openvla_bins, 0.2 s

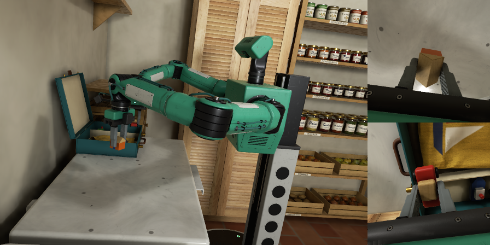R -256 -4 1403, -11 97 23, -99 -8 -13, 29. L -236 70 972, -12 97 23, 47 -15 87, 37. Base. Camera 473, 11 -97 -24

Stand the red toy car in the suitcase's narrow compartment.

110 122 145 128 129 129 62 128 128 128 128 128 128 80 128 128 128
